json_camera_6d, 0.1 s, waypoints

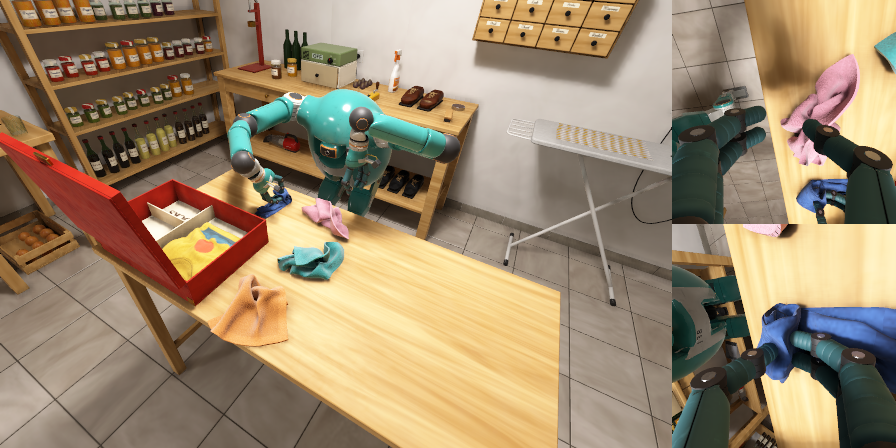R -215 -113 1195, 32 34 88, -51 85 -14, 11, tips 0 -14 144, 12 14 146, -12 14 145. L 62 -124 1070, -5 77 64, -65 46 -61, 35, tips 0 27 145, 12 -25 147, -12 -26 147. Base. Camera 714, 5 -78 -63
{"right": {"position": [-0.215, -0.113, 1.195], "rotation": [0.796, 0.408, -0.446, -0.511, 0.849, -0.136], "gripper": 0.011, "thumb": [0.000, -0.014, 0.144], "index": [0.012, 0.014, 0.146], "middle": [-0.012, 0.014, 0.145]}, "left": {"position": [0.062, -0.124, 1.070], "rotation": [0.759, 0.445, -0.476, -0.649, 0.459, -0.607], "gripper": 0.035, "thumb": [0.000, 0.027, 0.145], "index": [0.012, -0.025, 0.147], "middle": [-0.012, -0.026, 0.147]}, "base": [0.000, 0.000, 0.000]}

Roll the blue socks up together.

{"right": {"position": [-0.217, -0.113, 1.192], "rotation": [0.797, 0.408, -0.446, -0.538, 0.815, -0.215], "gripper": 0.040, "thumb": [0.000, -0.029, 0.145], "index": [0.012, 0.028, 0.147], "middle": [-0.012, 0.028, 0.146]}, "left": {"position": [0.062, -0.124, 1.070], "rotation": [0.765, 0.441, -0.469, -0.642, 0.464, -0.611], "gripper": 0.035, "thumb": [0.000, 0.027, 0.145], "index": [0.012, -0.025, 0.147], "middle": [-0.012, -0.026, 0.147]}, "base": [0.001, 0.000, 0.000]}
